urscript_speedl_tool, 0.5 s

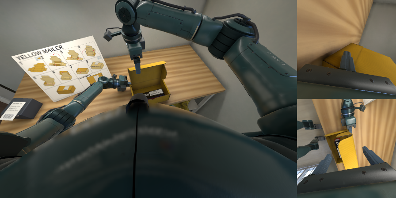R -63 324 389, -2 99 10, -28 -10 95, 97. L -90 555 440, 88 41 25, 39 -91 10, 0. Base. Head -4 60. Camera 1381, 0 86 50, 100 0 0

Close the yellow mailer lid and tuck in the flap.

speedl(in_tool([0.001, 0.011, -0.001, 0.05, 0.00, 0.00]), a=5) # right
rq_move(116) # right
speedl(in_tool([0.000, 0.000, 0.000, 0.00, 0.00, 0.00]), a=5) # left
rq_move(255) # left
set_base([0.000, 0.000, 0.000])
set_head([0.00, 0.00])
